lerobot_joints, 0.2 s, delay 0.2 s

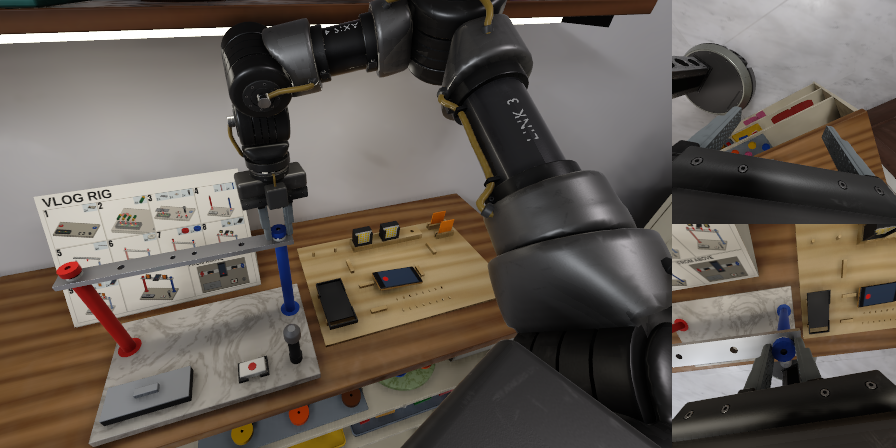R joints 125 28 -120 101 -72 28 -5, 529 -242 259, 0 0 -100, -28 -96 0, 29. L joints 144 64 -130 136 -82 22 92, 355 411 235, 0 0 -100, 89 46 0, 110. Torso joints 672. Base. Head -38 38. Camera 118 -53 620, 61 -49 -62, -62 -78 0
{"right_j1.pos": 125.2, "right_j2.pos": 28.2, "right_j3.pos": -120.0, "right_j4.pos": 101.4, "right_j5.pos": -72.3, "right_j6.pos": 27.8, "right_j7.pos": -4.7, "right_grip.pos": 26, "left_j1.pos": 143.8, "left_j2.pos": 64.3, "left_j3.pos": -130.3, "left_j4.pos": 136.0, "left_j5.pos": -81.9, "left_j6.pos": 21.6, "left_j7.pos": 92.4, "left_grip.pos": 100, "t1.pos": 672.0, "forward.pos": 0.0, "left.pos": 0.0, "turn_left.pos": 0.0, "pan.pos": -38.4, "tilt.pos": 38.3}

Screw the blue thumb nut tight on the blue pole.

{"right_j1.pos": 125.7, "right_j2.pos": 28.3, "right_j3.pos": -120.6, "right_j4.pos": 101.7, "right_j5.pos": -71.7, "right_j6.pos": 28.0, "right_j7.pos": 50.3, "right_grip.pos": 22, "left_j1.pos": 144.0, "left_j2.pos": 64.3, "left_j3.pos": -130.2, "left_j4.pos": 136.0, "left_j5.pos": -82.0, "left_j6.pos": 21.9, "left_j7.pos": 92.5, "left_grip.pos": 100, "t1.pos": 670.9, "forward.pos": 0.0, "left.pos": 0.0, "turn_left.pos": 0.0, "pan.pos": -38.4, "tilt.pos": 38.3}
